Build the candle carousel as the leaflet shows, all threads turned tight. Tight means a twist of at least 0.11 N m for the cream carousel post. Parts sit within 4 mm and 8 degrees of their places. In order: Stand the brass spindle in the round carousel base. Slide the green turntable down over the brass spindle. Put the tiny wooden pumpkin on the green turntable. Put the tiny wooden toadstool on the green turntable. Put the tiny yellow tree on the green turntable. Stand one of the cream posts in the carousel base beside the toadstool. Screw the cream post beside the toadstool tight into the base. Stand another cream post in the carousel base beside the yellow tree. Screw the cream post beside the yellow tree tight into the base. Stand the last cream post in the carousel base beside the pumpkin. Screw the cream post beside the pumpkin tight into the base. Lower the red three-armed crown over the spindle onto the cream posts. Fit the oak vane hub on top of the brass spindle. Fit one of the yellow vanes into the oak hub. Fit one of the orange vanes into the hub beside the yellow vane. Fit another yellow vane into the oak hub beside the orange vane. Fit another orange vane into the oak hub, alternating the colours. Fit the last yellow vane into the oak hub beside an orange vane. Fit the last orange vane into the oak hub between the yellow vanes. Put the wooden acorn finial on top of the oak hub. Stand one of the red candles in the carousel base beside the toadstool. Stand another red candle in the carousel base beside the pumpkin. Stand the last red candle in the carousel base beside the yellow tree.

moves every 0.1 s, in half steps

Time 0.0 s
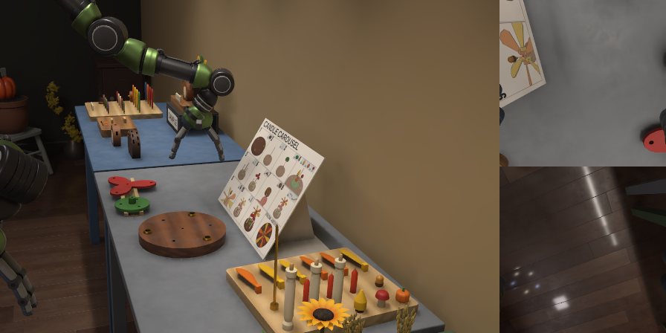C519 R394636451500600500600500505126t500425646i512574647m488574647e359571520 L465635660500600500400500495126t500575645i512426647m488426647e402549657

R498498502 L498498502
hold
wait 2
L496498501
hold
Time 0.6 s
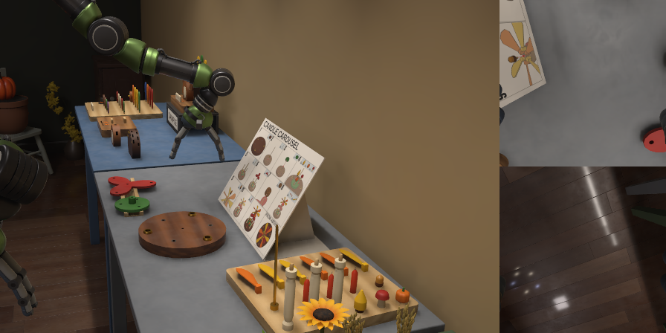C519 R394636451500600500600500505126t500425646i512574647m488574647e359571520 L465635660500600500400500495126t500575645i512426647m488426647e402549657

hold
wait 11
R497498504500498500500t500501500i500499500m500499500
R498502510501486508500t500509500i500491500m500491500
R497506516501474516500t500512500i500488500m500488500
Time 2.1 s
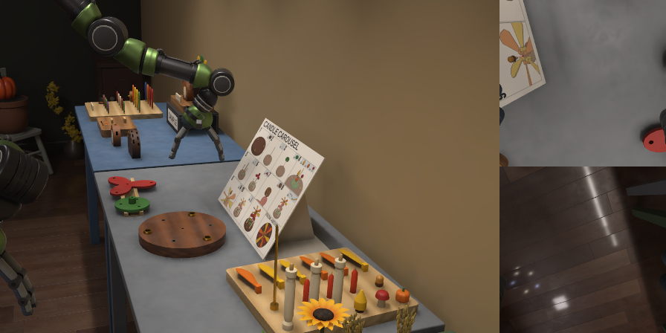C519 R394636452499600500600501507126t500427646i512571647m488571647e359572520 L465635660500600500400500495126t500575645i512426647m488426647e402549657

R495508521502466525500t500511500i500489500m500489500
R492508527502464527500t500510499i500490499m500490499
R489510531501464529500t500511500i500489500m500489500
R486510534501466529500t500511500i500489500m500489500
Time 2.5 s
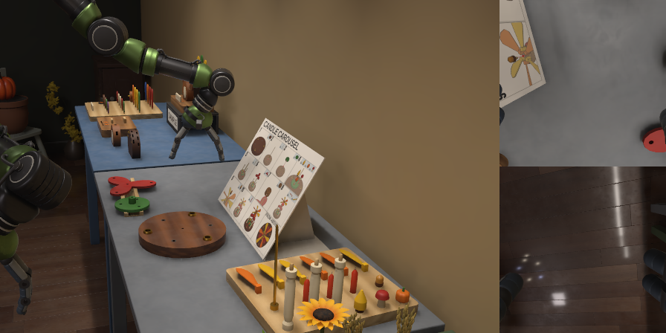C519 R393638456482598500594517529097t500442646i512556647m488556647e360572523 L465635660500600500400500495126t500575645i512426647m488426647e402549657

R486510534503466529500t500512500i500488500m500488500
R486510536503464529500t500511500i500489500m500489500
R488510539503464529500t500511500i500489500m500489500
R488508539503464529500t500511500i500488500m500488500
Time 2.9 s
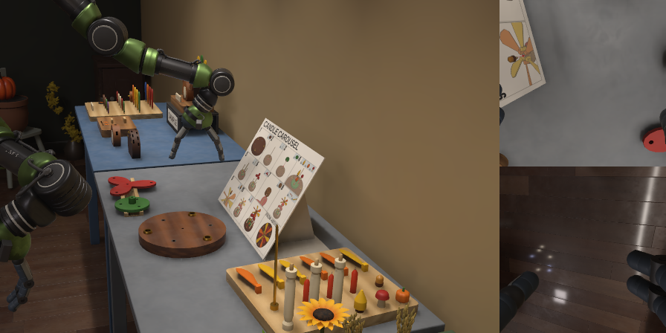C519 R390640462465594496581532549071t500455646i512543647m488543647e360573527 L465635660500600500400500495126t500575645i512426647m488426647e402549657

R488508537503464529500t500512500i500488500m500488500
R486508536503464529500t500512500i500488500m500488500
R486506534503464529500t500512500i500488500m500488500
R487504532504464527500t500512500i500488500m500488500
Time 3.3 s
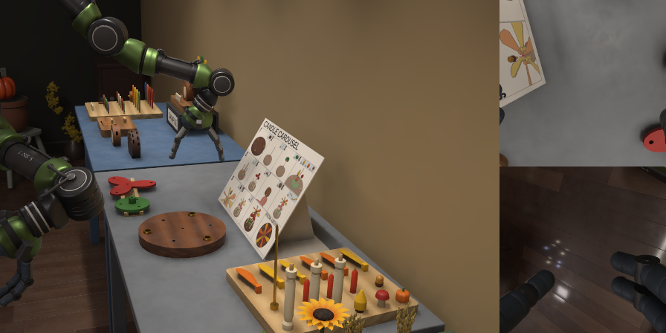C519 R388641468450586488561544566043t500469646i512530647m488530647e358574532 L465635660500600500400500495126t500575645i512426647m488426647e402549657

R487504532504464527500t500508498i500494499m500494499
R487504532504464527500t500503500i500497500m500497500
R487504530503464529500t500506498i500495498m500495498
R487504530503466529500t500515496i500488497m500488497
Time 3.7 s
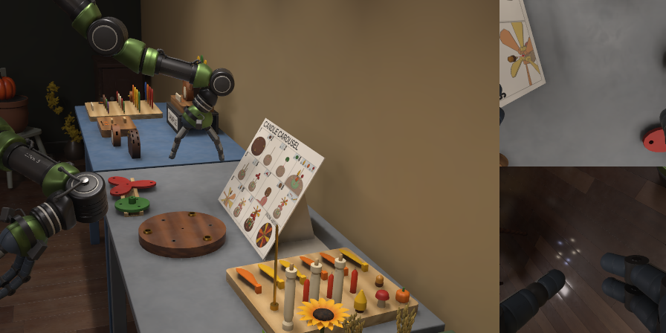C519 R386642474440577478536551578028t500477645i512523646m488523646e354575536 L465635660500600500400500495126t500575645i512426647m488426647e402549657

R487504528503466529500t500503499i500497499m500497499
R487502528504464527500t500508497i500493498m500493498
R488502526504464527500t500492503i500505502m500505502
R486502526503464529500
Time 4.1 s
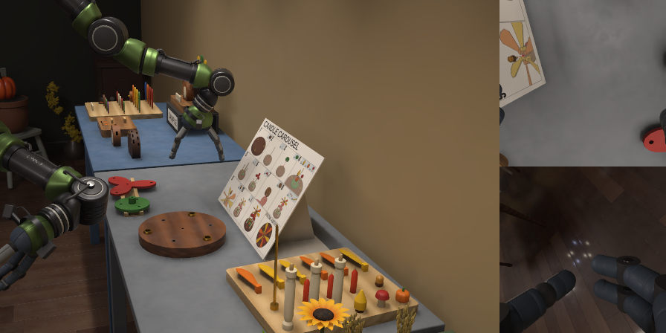C519 R384642478433566465508553584013t500485643i512516645m488516645e350576540 L465635660500600500400500495126t500575645i512426647m488426647e402549657

R486502524503464529500
R488502524503464529500
R488500522504464527500
R488502522503466529500
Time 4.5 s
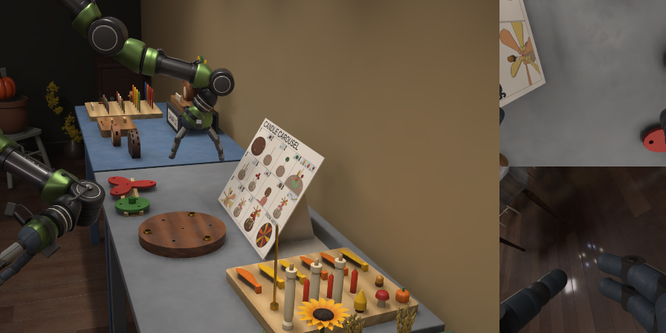C519 R382642482432554451480550584025t500478646i512520647m488520647e344576542 L465635660500600500400500495126t500575645i512426647m488426647e402549657

R486502522503466529500
R487502520501464529500
R487502520503464529500
R487502518503464529500
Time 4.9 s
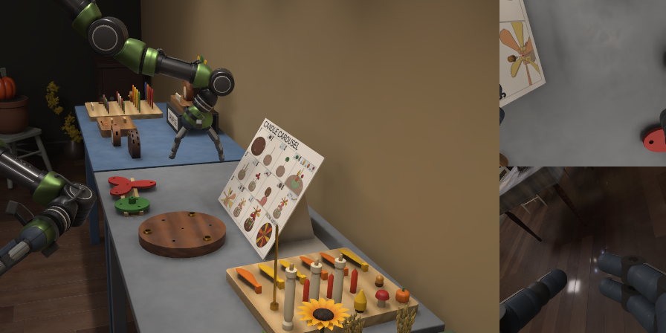C519 R380642486435543437453543577025t500478646i512521647m488521647e338576544 L465635660500600500400500495126t500575645i512426647m488426647e402549657

R487504518503466529500
R487504516501466529500
R488502514501466529500
R490500513500468528500
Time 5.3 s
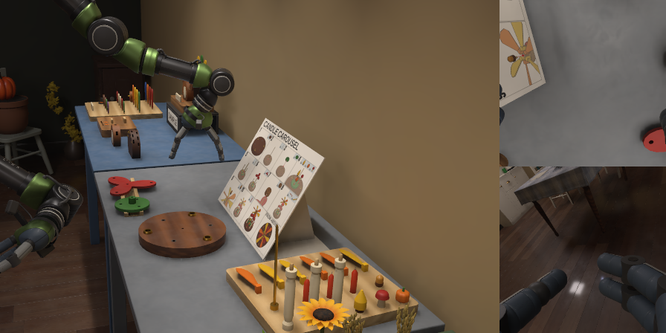C519 R378643489444533424430531565025t500478646i512521647m488521647e330576543 L465635660500600500400500495126t500575645i512426647m488426647e402549657

R492500509499478518500
R495500503
R498500500500496502500
hold
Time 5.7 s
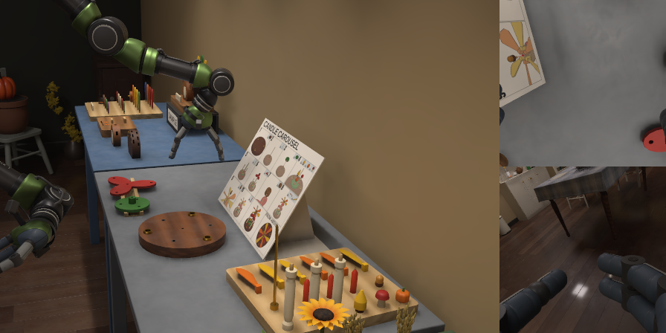C519 R378643489449528419422525557025t500478646i512521647m488521647e327575543 L465635660500600500400500495126t500575645i512426647m488426647e402549657

hold
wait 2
R496498501
hold
hold
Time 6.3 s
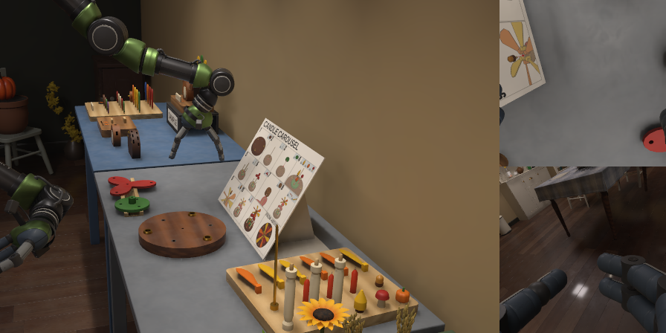C519 R378643490449528419422525557025t500478646i512521647m488521647e327575543 L465635660500600500400500495126t500575645i512426647m488426647e402549657

hold
hold
B500495505
B501487514
B503478524
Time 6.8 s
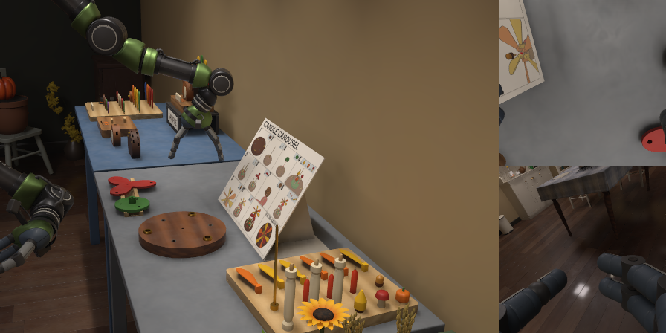C519 R380642489451527417421525556025t500478646i512521647m488521647e328575540 L464635661500600499400500493126t500575645i512426647m488426647e401549656

B505470533
B506462542
B507455550
B508449556
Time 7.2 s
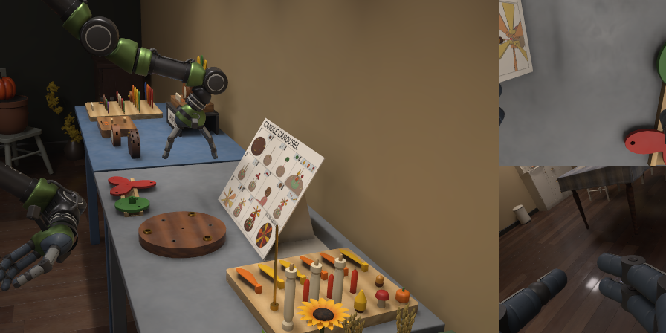C519 R396643481461528412415525546025t500478646i512521647m488521647e339575527 L459635662500600500402500481126t500575645i512426647m488426647e397548650

B509444562
B510440567
R499500497 B510437570
B511436572
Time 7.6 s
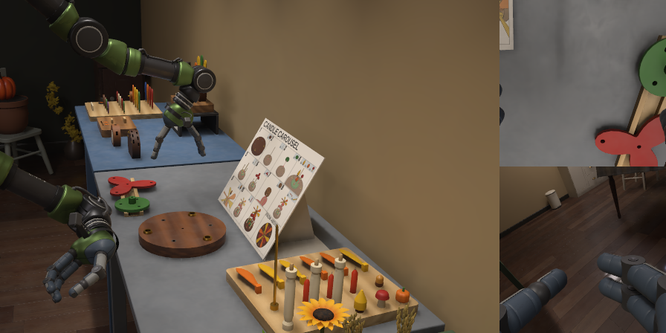C519 R424643474479528406407525528025t500478646i512521647m488521647e359575506 L449635663500600500408500462126t500575645i512426647m488426647e391548639

B511435573
B511436572
B511438569
B510441565
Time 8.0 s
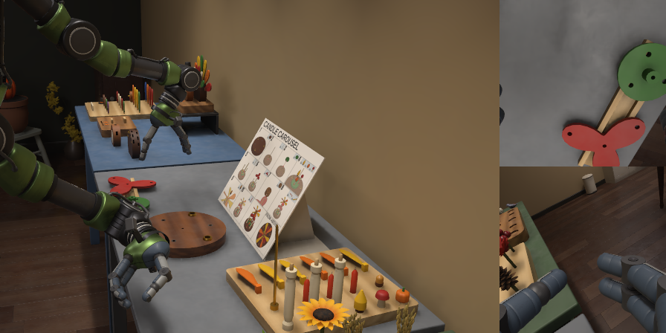C519 R457643472500528404403525507025t500478646i512521647m488521647e385575490 L440635663500600500418500443126t500575645i512426647m488426647e388548627

B509446561
B508451555
B506458547
B505465539
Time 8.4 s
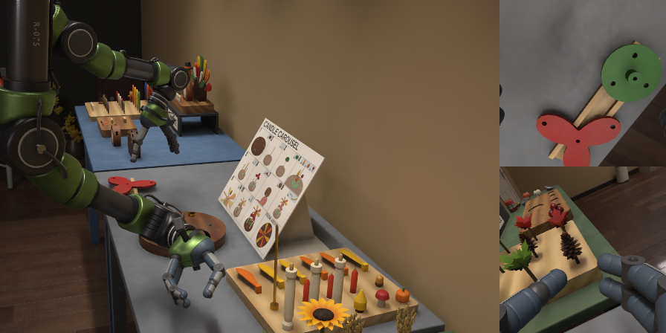C519 R481643475516528405404525490025t500478646i512521647m488521647e408575481 L432635661500600500429500430126t500575645i512426647m488426647e387548617

B504473530
B502481521
B501490511
hold
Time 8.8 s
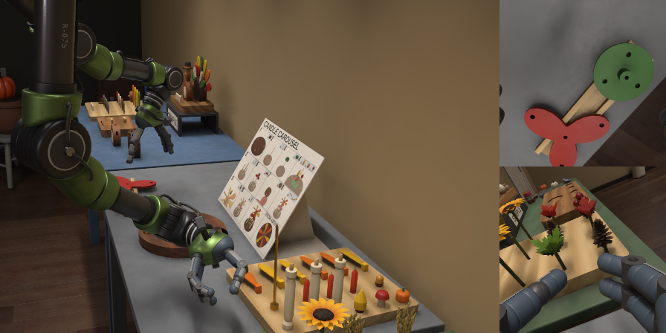C519 R491643478523528407404525484025t500478646i512521647m488521647e417575479 L430635660500600500434500425126t500575645i512426647m488426647e387549612

hold
hold
hold
hold
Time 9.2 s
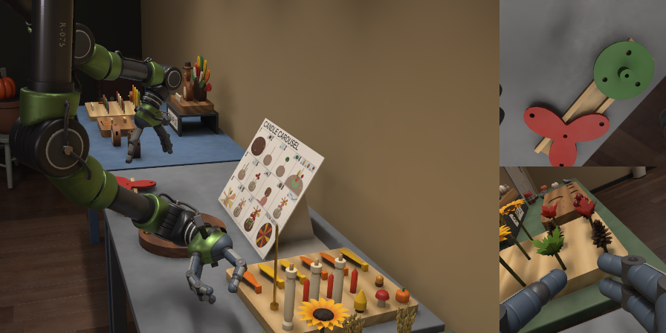C519 R490642479523528407405525484025t500478646i512521647m488521647e417575479 L429635660500600500434500425126t500575645i512426647m488426647e387549612

hold
R502502503491490501500
R506504513484478501500
R512508528479470505500
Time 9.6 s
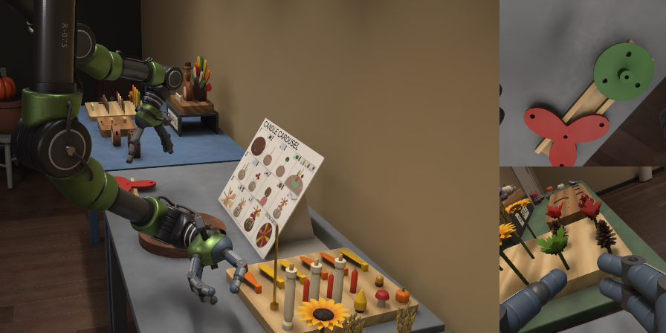C519 R491643479528524407405523477025t500478646i512521647m488521647e417575479 L429635660500600500434500425126t500575645i512426647m488426647e387549612

R521510544480468507500
R531512561481468508500
R537514574483468507500
R541514579483468507500
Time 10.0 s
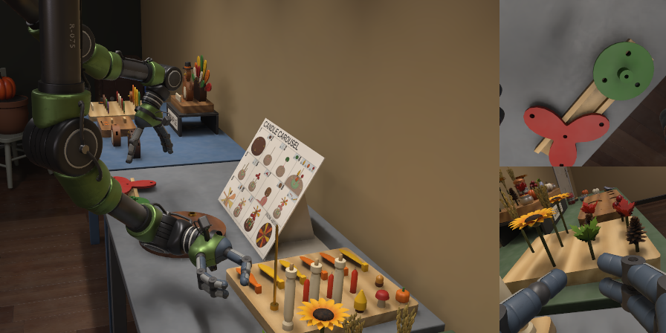C519 R497645489545514412411515457025t500478646i512521647m488521647e422576483 L429635660500600500434500425126t500575645i512426647m488426647e387549612

R540512582483466507500
R539510583483466507500
R536508582483466507500
R536508572485470506500
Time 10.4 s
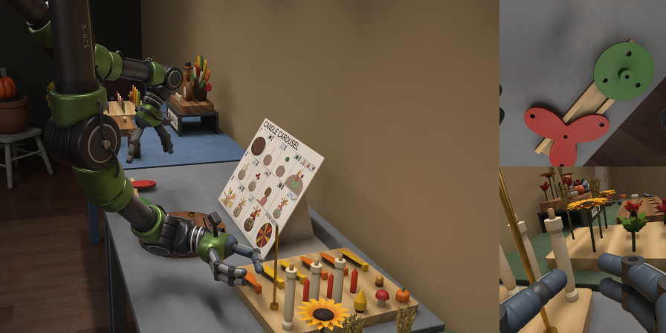C519 R504647505562507422422506438025t500478646i512521647m488521647e428576492 L429635660500600500434500425126t500575645i512426647m488426647e387549612

R533506557486474505500
R521504534492484503500
R509502513
hold
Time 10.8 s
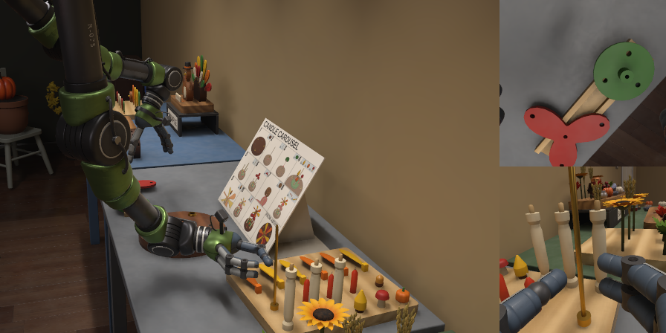C519 R509648513571504430429500429025t500478646i512521647m488521647e431576497 L429635660500600500434500425126t500575645i512426647m488426647e387549612

hold
hold
R513504491502498499500
R526508482503498498500
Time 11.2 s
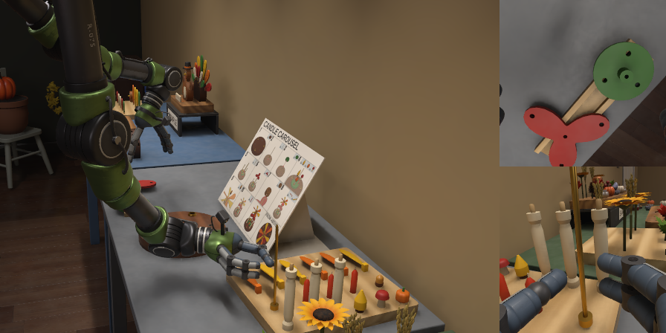C519 R510648512571504430430501429025t500478646i512521647m488521647e431576497 L429635660500600500434500425126t500575645i512426647m488426647e387549612

R532510475503498498500
R529508475
R523506477
R518504480
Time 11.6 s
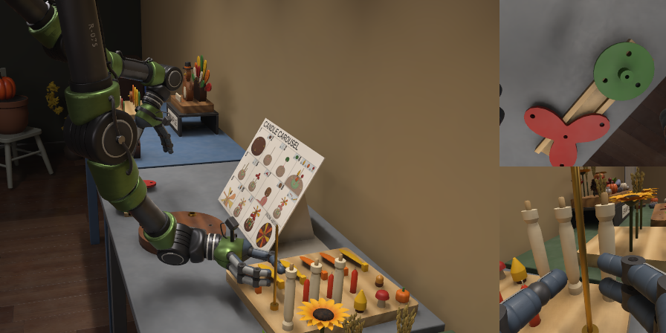C519 R516650508572504430430502428025t500478646i512521647m488521647e433576498 L429635660500600500434500425126t500575645i512426647m488426647e387549612

hold
R504500495
hold
R499498498t500505500i500496500m500496500
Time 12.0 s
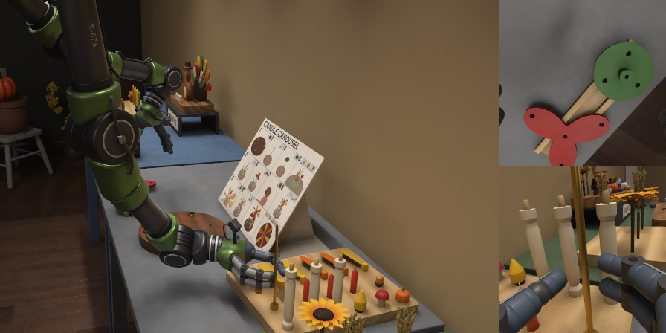C519 R517650507572504431430502428025t500478646i512521647m488521647e434575498 L429635660500600500434500425126t500575645i512426647m488426647e387549612

Ri500495500m500495500
Rt500506500
Rt500506500i500495500m500495500
Rt500506500i500495500m500495500
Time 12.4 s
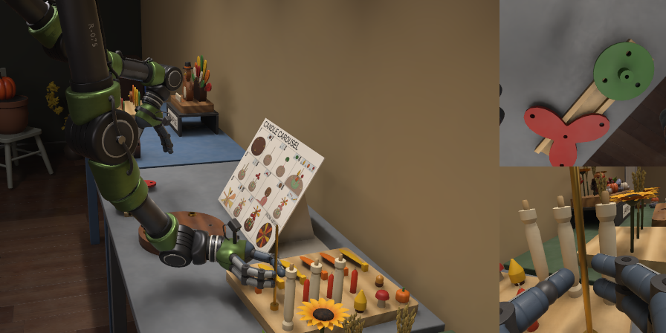C519 R517650507572504431430502428013t500485646i512515647m488515647e434575498 L429635660500600500434500425126t500575645i512426647m488426647e387549612

Rt500506500i500495500m500495500
Rt500506500i500495500m500495500
Rt500506500i500495500m500495500
Rt500505500i500495500m500495500
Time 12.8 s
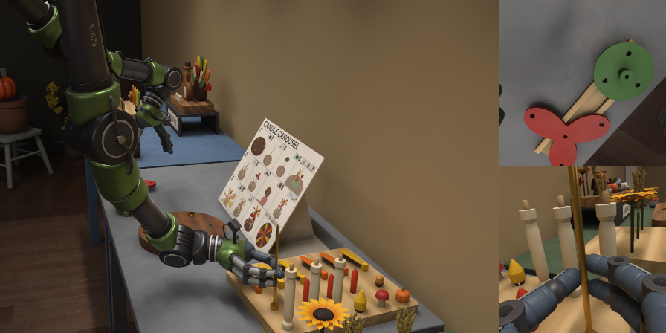C519 R517650507572504431430502428002t500491646i512510647m488511647e434575498 L429635660500600500434500425126t500575645i512426647m488426647e387549612

Rt500502499i500499499m500499499
Rt500505497i500496498m500496498
Rt500509495i500494497m500494497
Rt500510495i500492497m500492497
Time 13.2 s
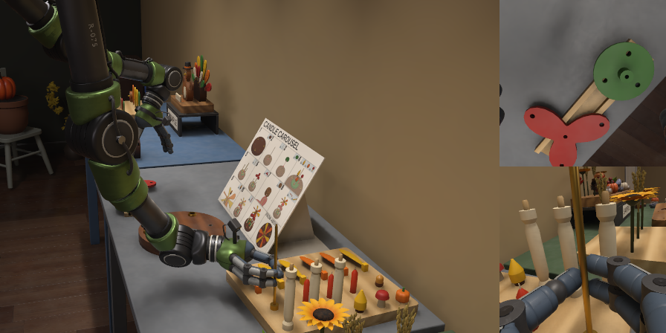C519 R517650507572504431430502428001t500492645i512510647m488510647e434575498 L429635660500600500434500425126t500575645i512426647m488426647e387549612

hold
Rm500492497
Rm500493497
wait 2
Rt500503499i500498499m500497499
Rt500499500i500501500m500500501
Rt500498500i500502500m500502500
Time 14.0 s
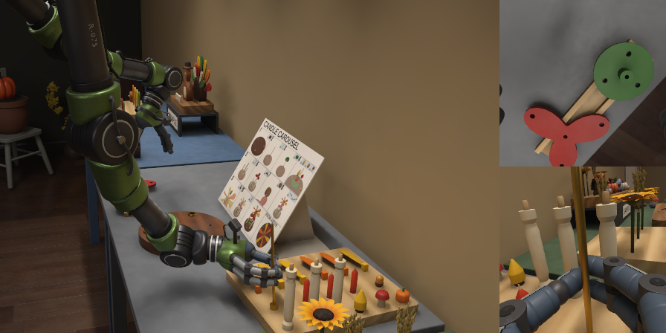C519 R517650507572504431430502428000t500494644i512507646m488508647e434575498 L429635660500600500434500425126t500575645i512426647m488426647e387549612

Rt500497500i500503500m500503500
Rt500497500i500504500m500504499
Rt500491500i500508500m500508500
Rt500489501i500509501m500508500
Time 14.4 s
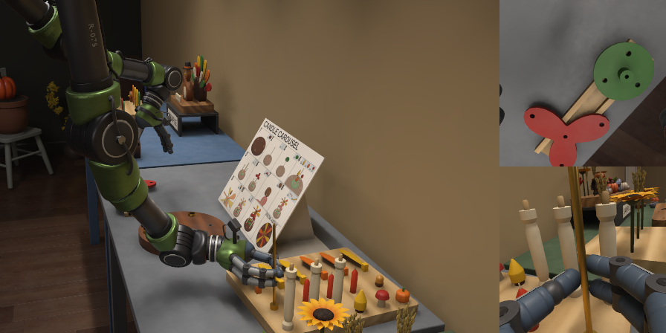C519 R517650507572504431430502428008t500488644i512512646m488514646e434575498 L429635660500600500434500425126t500575645i512426647m488426647e387549612

Rt500491501i500507501m500506501
hold
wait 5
R500498500
hold
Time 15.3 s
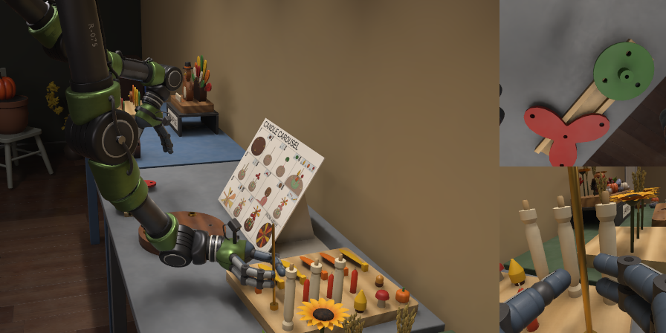C519 R517650507572504431430502428019t500481645i512517646m488518647e434575498 L429635660500600500434500425126t500575645i512426647m488426647e387549612

hold
hold
R496500501498500497500
R492500503497500495500
